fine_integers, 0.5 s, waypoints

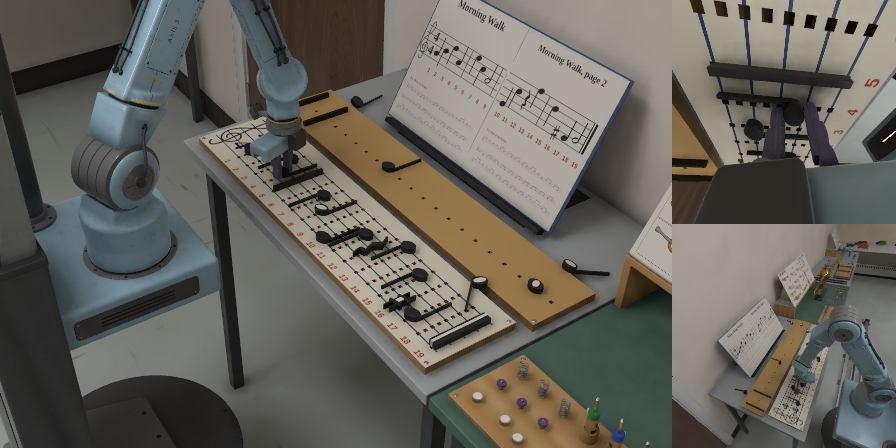R 412 50 17, -1 0 -100, -95 -33 1, 20. Base. Camera -311 -1283 1038, 42 67 -61, 84 -54 -1
41223,5030,1660,25521,-18207,-45,1993,0,0,0

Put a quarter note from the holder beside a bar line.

41235,5028,1376,25523,-18214,-61,3001,3,21,0
